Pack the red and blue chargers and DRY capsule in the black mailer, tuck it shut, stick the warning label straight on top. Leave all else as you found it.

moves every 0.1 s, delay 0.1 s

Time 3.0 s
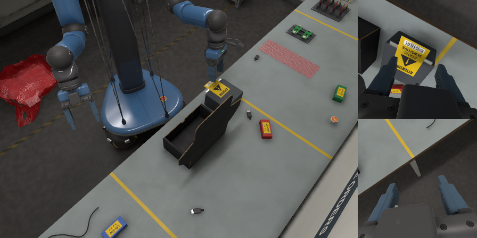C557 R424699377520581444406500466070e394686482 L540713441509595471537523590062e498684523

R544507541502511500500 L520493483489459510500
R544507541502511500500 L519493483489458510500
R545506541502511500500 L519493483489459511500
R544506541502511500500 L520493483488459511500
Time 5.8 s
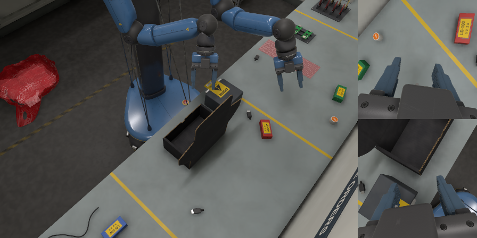C557 R526707420498585447400500505067e455684474 L611706420531586459407536503058e548680506

B527529510
B523525508
B518520506
B513514505
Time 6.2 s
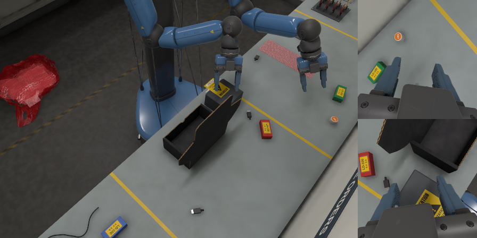C557 R549707418499585447400500502067e477684469 L634707420532586460406535500058e569680504

B508508503
hold
hold
hold
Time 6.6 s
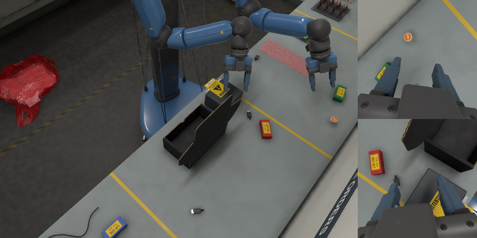C557 R554707417500585447400500501067e481684468 L639707421532586460406535500058e572680504

hold
hold
hold
hold
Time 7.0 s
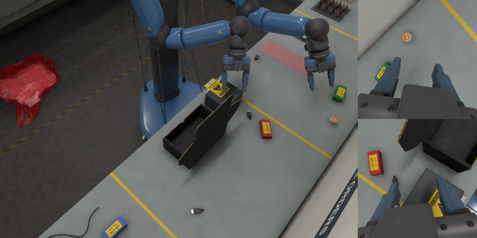C557 R553707417500585447400500501067e480684468 L638706421533586460407536500058e572680504

hold
hold
R506502497 L502502499498495501500
R516505494 L505506496495490503500
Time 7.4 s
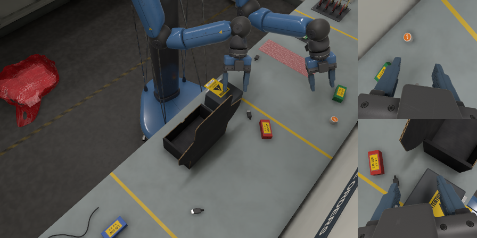C557 R553707417500585447400500501067e481684468 L638706420533586460406535499058e572680504

R526509490 L509510494492484505500
R535512486 L513513492489479506500
R541515483 L516516490486474508500
R544516482 L517518489484470509500
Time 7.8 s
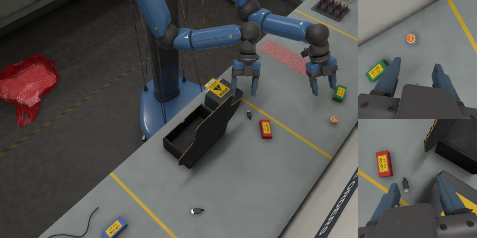C557 R564711413500585447400500501067e490681466 L642710418537583459408528474058e572679504

R542515484 L515517490486472509500
R538513486 L511514491488476508500
R529509489 L508510493491482505500
R519506493 L505507495494488503500
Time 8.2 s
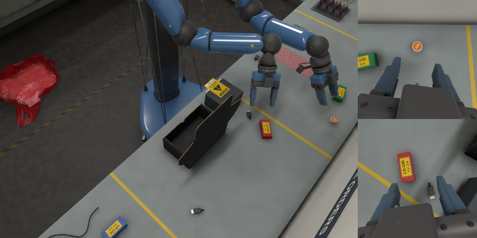C557 R582718406499585447400500501067e506673460 L649718413543580458425506434058e574678501

R509503497 L502503498497494502500
hold
hold
hold
